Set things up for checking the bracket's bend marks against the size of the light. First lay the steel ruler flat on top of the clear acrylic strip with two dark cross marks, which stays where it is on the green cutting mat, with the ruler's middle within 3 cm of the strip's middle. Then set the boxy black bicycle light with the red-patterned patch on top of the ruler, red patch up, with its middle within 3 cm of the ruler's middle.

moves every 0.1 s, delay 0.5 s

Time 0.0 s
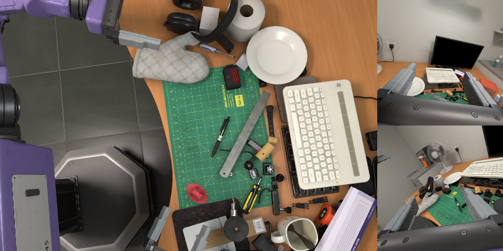C581 R496685231543513590584532456094e446661104 L486640326597514482483494402094e369685353

hold
R506502508500500499500
R515504520499500497500
R526509534498500495500
R534513544496501493492
R539518549495501492500
R540521551493501491489
R540525551490501492500
R539529550486501493489
R538533549483501495500
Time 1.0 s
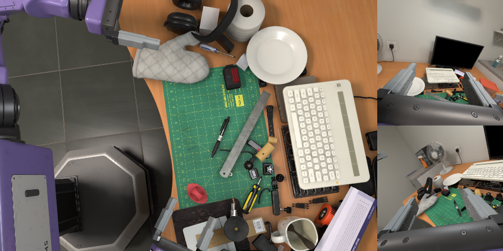C581 R504687241543513589585527455086e457661111 L486640326597514482483494402094e369685353

R538535547480500497489
R537539545479500499500
R536541544478500501492
R535544542480500503500
R533546540481500505500
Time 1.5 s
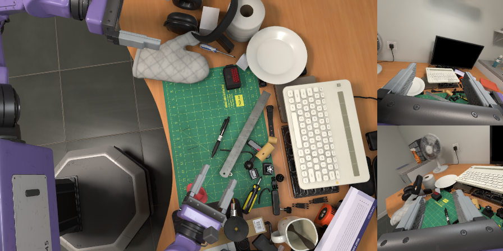C581 R519697259545521587587513452064e476658134 L486640326597514482483494402094e369685353

R530547537484500506500
R526545533486500506500
R520540528489500505500
R515534522
R509525515496501502500
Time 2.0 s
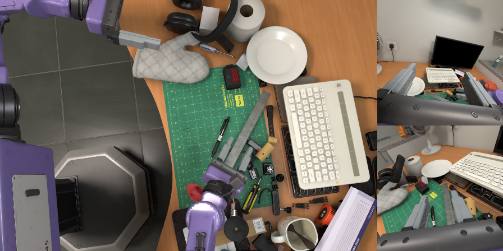C581 R533714277544545578587501451045e483648166 L486640326597514482483494402094e369685353

R505515508498501501500
hold
hold
hold
hold
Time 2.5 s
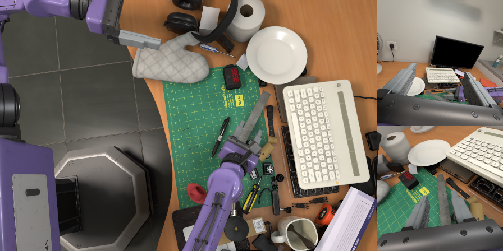C581 R541730288540558571587500451045e480653190 L486640326597514482483494402094e369685353

R504510506
R508520512
R510530515
R510532515
R507529511
R504523507
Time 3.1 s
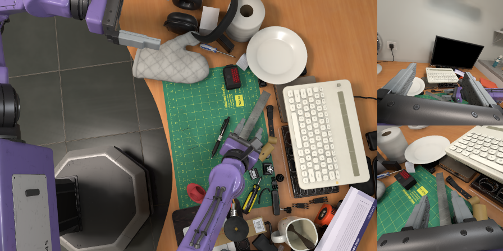C581 R542732289540559570587500450045e479655192 L486640326597514482483494402094e369685353

R502515503
hold
hold
hold
hold
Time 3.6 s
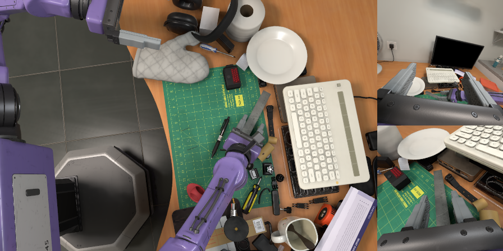C581 R546742294540559570587500451045e475670201 L486640326597514482483494402094e369685353

R500500500500500500469
hold
hold
hold
hold
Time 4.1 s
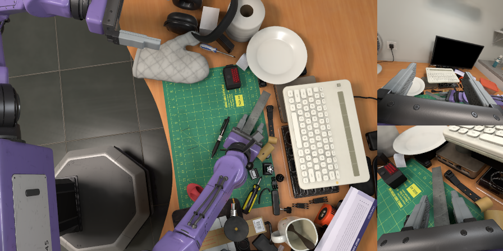C581 R546745295540559570587500451045e474673201 L486640326597514482483494402094e369685353

hold
R496486500
R490473499
R476461497501501499500
R459459495502500499500
R443466493503500498500e509444473
R433475493503500498500e505454474
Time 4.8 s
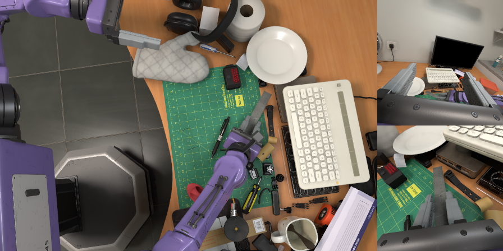C581 R546745295540559570587500451026e474672201 L486640326597514482483494402094e369685353

R427489493504500498500e503470481
R427500493504501498500
R434512493504501498500
R444521494
R460527496502500499500
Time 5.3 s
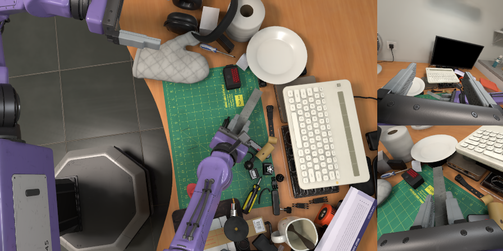C581 R530731293542556571586500450026e479651192 L486640326597514482483494402094e369685353

R474528497
R487520498
R494511499
hold
hold
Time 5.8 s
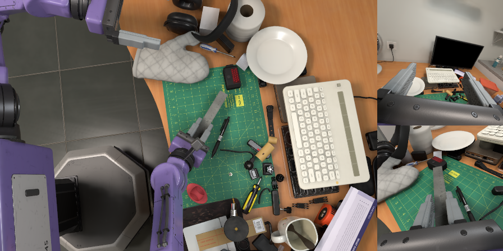C581 R505735291544552573586500448026e480650189 L486640326597514482483494402094e369685353

hold
R500506500
R500512500500500501500
R500516499
R501514499
R500510499
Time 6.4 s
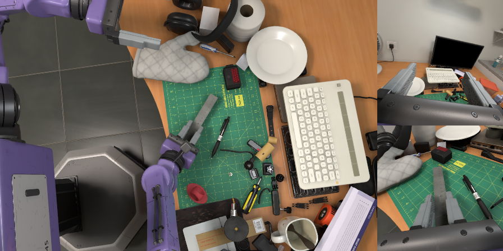C581 R502740291544551574586499449026e480654190 L486640326597514482483494402094e369685353

hold
hold
R500500500
hold
hold
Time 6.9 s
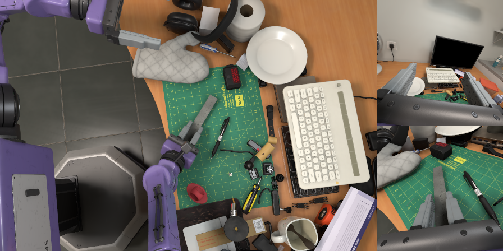C581 R502745291544552574586500449026e480659190 L486640326597514482483494402094e369685353

R500499500500500500516
hold
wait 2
R499494498
R498482494
R498467486e501467487
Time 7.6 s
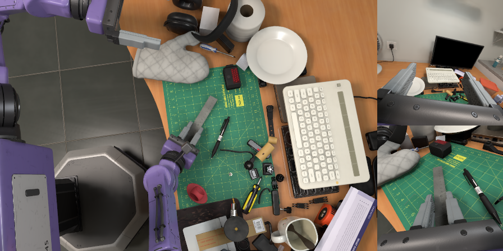C581 R502745291544552574586500449042e480659190 L486640326597514482483494402094e369685353

R497456477500499500500e501456477
R497452467500498500500e500451466
R498453459500496500500
R499457452500495500500
R501462447500494500500
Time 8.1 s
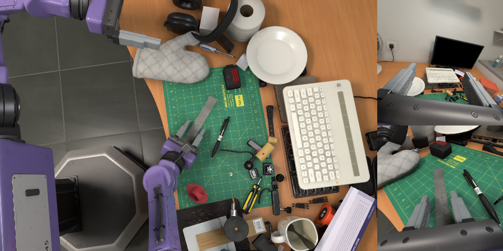C581 R502741289544552574586500449042e480655188 L486640326597514482483494402094e369685353

R502468444500494500500
R503473444500494500500
R503479447500494500500
R504485452
R503491464500497500500
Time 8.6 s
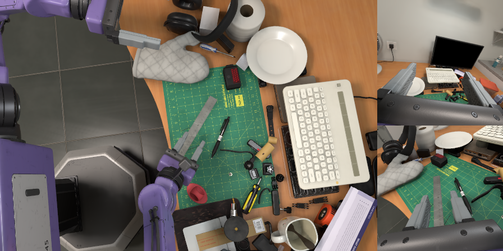C581 R501725275541552575588500452042e480638170 L486640326597514482483494402094e369685353

R502495478
hold
hold
hold
hold
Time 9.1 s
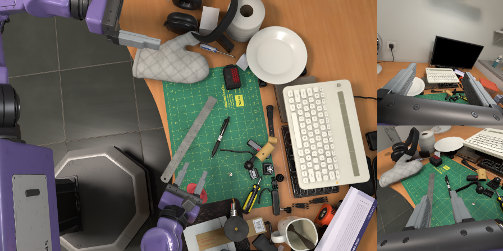C581 R502715254536551578591500458042e475633145 L486640326597514482483494402094e369685353

L513511498496498506500
L527524497492496511500
L540541496489493517500
L544553496489491518500
L543562496491490518500
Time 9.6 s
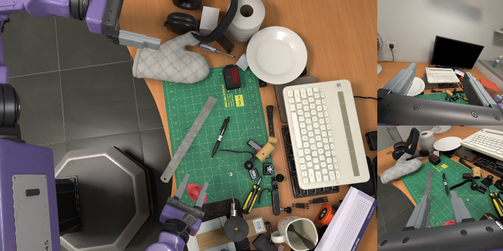C581 R502714251535552578591500459042e474634143 L486640326597514482483494402094e369685353

L539566496494490517500
L534570496497490516500
R500500500 L530572497499490514500
L527574499501491512500
L525574500502492510500
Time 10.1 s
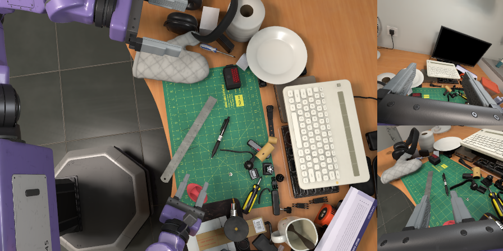C581 R502714251535552578591500459042e474634143 L498653325595529487492481402094e377674359

L523575502504494509500
L521575504506495509500
L520575507507496508500
L520574508508498507500
L520571510509499506500
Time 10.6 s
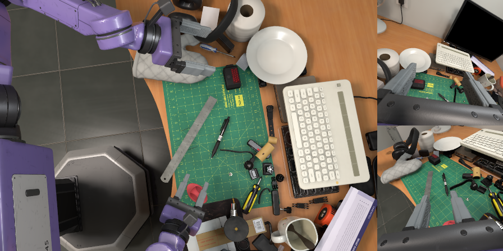C581 R502714251535551578591500459042e474634143 L512683323588548499511479403094e390662362

L520566511510501506500
L518556512509502505500
L515544511508503504500
L509528508505502503500
hold
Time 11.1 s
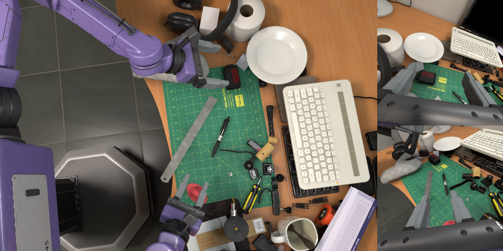C581 R502714251535552578591500459042e474634143 L520710325582556508517488402094e407655361

hold
hold
hold
L508509502
L514519504
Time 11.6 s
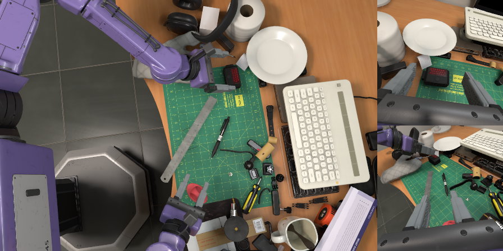C581 R502714251535552578591500459042e474634143 L527729329579560512515499401094e419655357

L519529504
L518532504
L513530503
L508525502
L503516501
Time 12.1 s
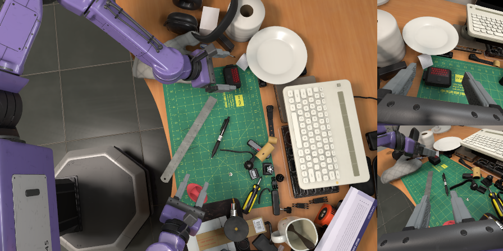C581 R502714251535551578591500459042e474634143 L528732330579560512515500401094e421655357

hold
hold
hold
L500500500
L500500500500500500469
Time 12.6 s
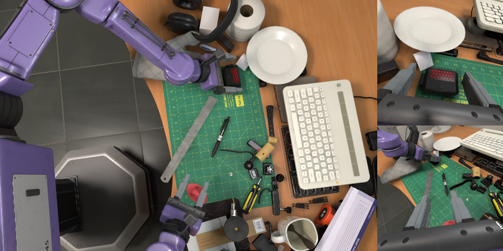C581 R502714251535552578591500459042e474634143 L534743331579560512515500401094e429660353

hold
hold
hold
hold
hold
L498488497
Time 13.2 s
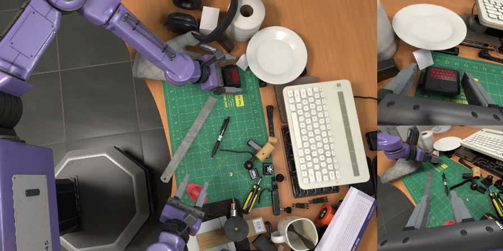C581 R502714251535551578591500459042e474634143 L534744331579560512515500401076e429661353

L495477492501501500500
L488465479501505500500
L479462466500511500500
L472467455500517500500
L468475449500521500500
L467484446500523500500
L467491446500524500500
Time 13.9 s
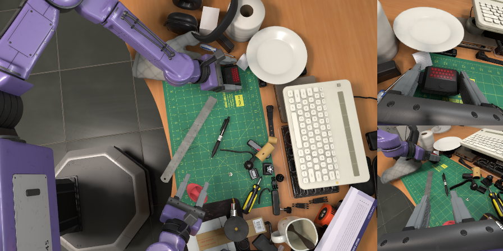C581 R502714251535552578591500459042e474634143 L532737328579560510513501401076e427658354

L467496446500524500500
L466500446499525500500
L465504445499525500500
L464509446499524500500
L467514450500521500500
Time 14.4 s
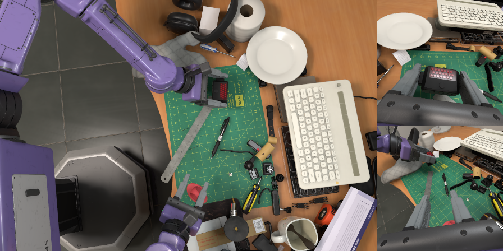C581 R502714251535551578591500459042e474634142 L520728310579560491488501401076e417654358

L470519456500516500500
L478522467500511500500
L485522478
L492516489
hold
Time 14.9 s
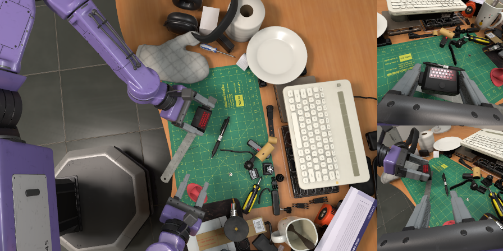C581 R502714251535551578591500459042e474634143 L506730289572560465457500410076e414655359

L499503499
hold
hold
hold
L500506500
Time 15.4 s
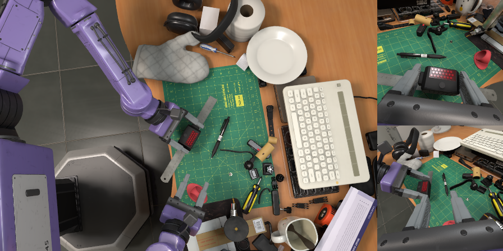C581 R502714251535552578591500459042e474634143 L500738280568560459448500415076e417660358

L500512500500500501500
L499516500
L500514500
L499510500
hold
hold
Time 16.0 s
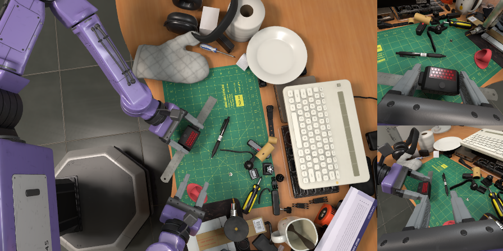C581 R502714251535551578591500459042e474634143 L500740280568560459448500415076e418661358

hold
L500501500
hold
L500501500500500500518
hold
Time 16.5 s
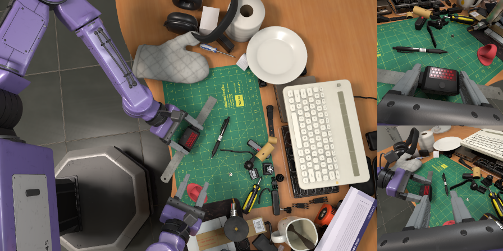C581 R502714251535551578591500459042e474634143 L500743280568560458448500415076e419663358

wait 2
L499493501
L497482502
L494467502
L490453502
L488446501
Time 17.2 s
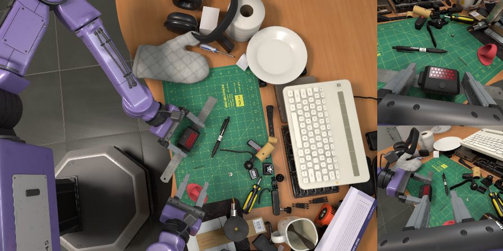C581 R502714251535551578591500459042e474634143 L500743280568560458448500415094e419663358

L486443500e466478505
L486448499e465485505
L487454498e469492503
L490467497e478497502
L494480497
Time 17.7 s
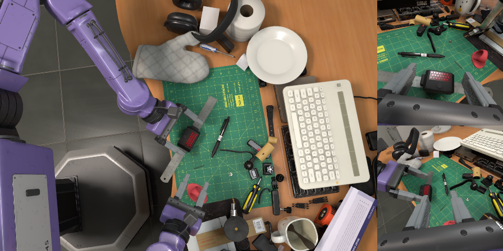C581 R502714251535551578591500459042e474634143 L497728281568560459448500414094e412656360

hold
hold
hold
hold
hold
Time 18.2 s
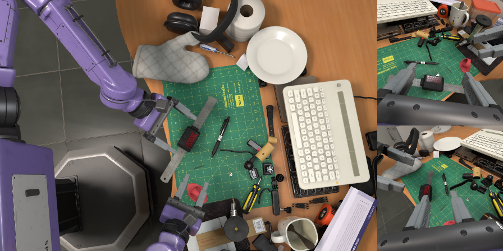C581 R502714251535551578591500459042e474634142 L493714281568560458448500415094e401652361

hold
hold
hold
hold
hold
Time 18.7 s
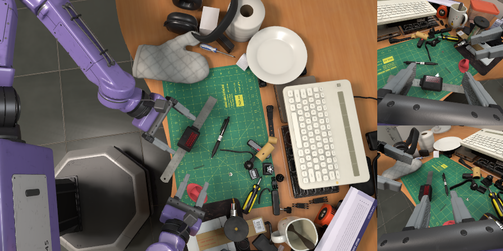C581 R502714251535551578591500459042e474634143 L492713281568560458448500415094e401652361

hold
hold
hold
hold
hold
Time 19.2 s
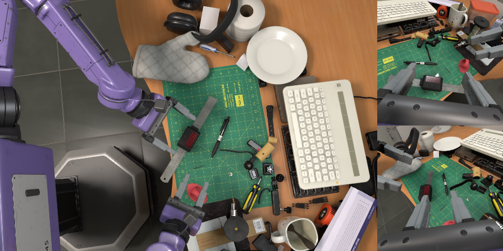C581 R502714251535551578591500459042e474634143 L493713281568560458448500415094e401652361

done
